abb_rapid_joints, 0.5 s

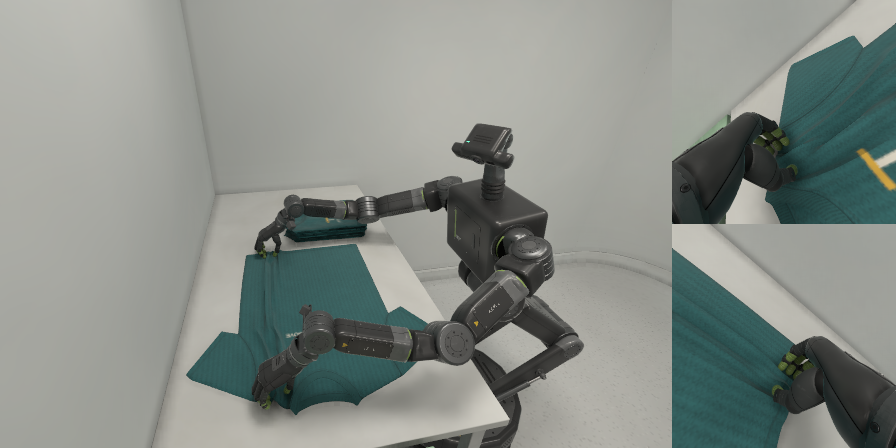R joints 74 25 -36 50 39 -66 9, 739 -305 15, 1 1 -100, 100 0 1, 25, tips 16 30 123, 21 69 125, 4 70 124, -12 68 122, -28 69 109. L joints 74 24 -36 50 38 -67 9, 738 302 16, 1 0 -100, -100 0 -1, 32, tips 15 -24 124, 21 -71 125, 4 -71 125, -12 -69 122, -28 -71 109. Torso joints 191. Base. Camera 704 867 784, -17 -86 -48, -98 19 0
T_ROB_R: MoveAbsJ [74.2,24.8,-36.3,49.6,39.1,-66.4,8.9], vmax, fine, tool0;
T_ROB_R: g_MoveTo 24.9;
T_ROB_R: Set_thumb [15.7,29.6,123.0];
T_ROB_R: Set_index [21.0,68.9,124.5];
T_ROB_R: Set_middle [4.2,70.1,124.4];
T_ROB_R: Set_ring [-12.2,67.5,121.6];
T_ROB_R: Set_little [-28.1,69.4,109.2];
T_ROB_L: MoveAbsJ [74.0,24.4,-35.8,50.0,38.3,-67.1,9.0], vmax, fine, tool0;
T_ROB_L: g_MoveTo 31.9;
T_ROB_L: Set_thumb [15.1,-24.3,124.0];
T_ROB_L: Set_index [20.7,-71.2,125.2];
T_ROB_L: Set_middle [4.1,-71.1,125.1];
T_ROB_L: Set_ring [-12.3,-69.2,121.7];
T_ROB_L: Set_little [-28.0,-70.9,109.2];
Set_torso [191.1];
Set_base [0.0,0.0,0.0];

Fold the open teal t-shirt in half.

T_ROB_R: MoveAbsJ [73.8,24.9,-36.4,49.7,39.1,-66.3,9.0], vmax, fine, tool0;
T_ROB_R: g_MoveTo 0.4;
T_ROB_R: Set_thumb [17.6,51.4,116.8];
T_ROB_R: Set_index [20.5,55.3,122.1];
T_ROB_R: Set_middle [4.2,61.3,123.1];
T_ROB_R: Set_ring [-12.2,62.9,121.6];
T_ROB_R: Set_little [-27.6,64.9,109.2];
T_ROB_L: MoveAbsJ [73.7,24.4,-35.9,49.9,38.3,-67.0,9.1], vmax, fine, tool0;
T_ROB_L: g_MoveTo 0.0;
T_ROB_L: Set_thumb [17.2,-53.2,115.5];
T_ROB_L: Set_index [20.7,-54.4,120.9];
T_ROB_L: Set_middle [4.1,-61.8,122.4];
T_ROB_L: Set_ring [-12.3,-64.5,121.6];
T_ROB_L: Set_little [-27.0,-66.8,109.2];
Set_base [0.1,0.1,0.0];
